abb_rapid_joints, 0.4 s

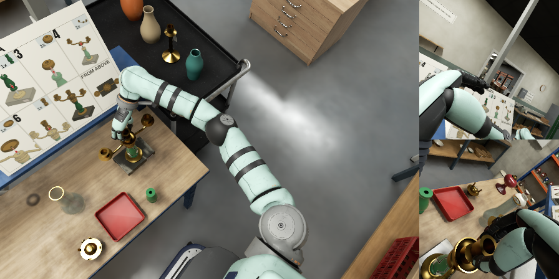R joints 71 44 -48 47 142 -107 -45, 576 -235 1082, 0 -1 -100, -6 100 -1, 22, tips 12 21 104, 21 56 105, 5 55 106. L joints 35 68 8 111 132 -47 65, 432 229 1434, -3 -100 -6, -96 4 -27, 81, tips 13 10 103, 18 -89 104, 3 -89 105. Torso joints 355. Base. Camera 188 -22 1952, 17 -39 -91, -80 -59 11
T_ROB_R: MoveAbsJ [70.9,44.1,-48.2,47.4,141.5,-106.9,-44.9], vmax, fine, tool0;
T_ROB_R: g_MoveTo 21.9;
T_ROB_R: Set_thumb [12.4,21.2,104.2];
T_ROB_R: Set_index [20.8,56.2,105.5];
T_ROB_R: Set_middle [4.6,55.1,105.6];
T_ROB_L: MoveAbsJ [34.5,68.5,8.5,111.4,132.0,-47.5,64.9], vmax, fine, tool0;
T_ROB_L: g_MoveTo 80.6;
T_ROB_L: Set_thumb [12.7,10.3,103.3];
T_ROB_L: Set_index [17.8,-89.0,104.3];
T_ROB_L: Set_middle [3.4,-89.5,105.3];
Set_torso [354.5];
Set_base [0.0,0.0,0.0];

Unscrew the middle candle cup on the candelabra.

T_ROB_R: MoveAbsJ [63.4,59.5,-52.8,81.0,110.3,-68.0,1.5], vmax, fine, tool0;
T_ROB_R: g_MoveTo 31.9;
T_ROB_R: Set_thumb [13.2,16.7,104.2];
T_ROB_R: Set_index [20.3,61.8,105.5];
T_ROB_R: Set_middle [4.6,61.5,105.7];
T_ROB_L: MoveAbsJ [34.5,68.4,8.5,111.3,132.0,-47.5,64.9], vmax, fine, tool0;
Set_base [-0.1,-0.1,0.0];
